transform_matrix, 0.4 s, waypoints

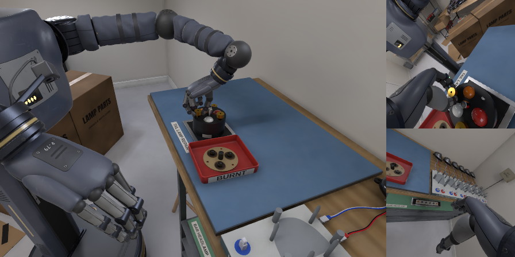R 430 -262 207, 0 0 -100, 100 0 0, 96, tips 15 -12 123, 21 106 124, 4 106 125, -13 107 122, -28 104 102. L 504 196 104, 0 -1 -100, 99 11 0, 16, tips 16 -32 124, 24 -63 125, 6 -62 125, -10 -43 56, -22 -42 51. Base. Camera 595 -431 497, -14 79 -59, 98 18 1
right matrix: 0.000 1.000 0.000 0.430 1.000 0.000 -0.001 -0.262 -0.001 0.000 -1.000 0.207; gripper: 0.096; thumb: 0.015 -0.012 0.123; index: 0.021 0.106 0.124; middle: 0.004 0.106 0.125; ring: -0.013 0.107 0.122; little: -0.028 0.104 0.102
left matrix: -0.111 0.994 0.001 0.504 0.994 0.111 -0.012 0.196 -0.012 0.000 -1.000 0.104; gripper: 0.016; thumb: 0.016 -0.032 0.124; index: 0.024 -0.063 0.125; middle: 0.006 -0.062 0.125; ring: -0.010 -0.043 0.056; little: -0.022 -0.042 0.051
base: 0.000 0.000 0.000

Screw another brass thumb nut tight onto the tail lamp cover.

right matrix: 0.000 1.000 0.000 0.430 1.000 0.000 -0.001 -0.262 -0.001 0.000 -1.000 0.208
left matrix: 0.129 0.992 0.000 0.503 0.992 -0.129 -0.005 0.197 -0.005 0.001 -1.000 0.104; gripper: 0.001; thumb: 0.015 -0.046 0.120; index: 0.022 -0.055 0.122; middle: 0.006 -0.055 0.122; ring: -0.010 -0.044 0.055; little: -0.021 -0.041 0.052
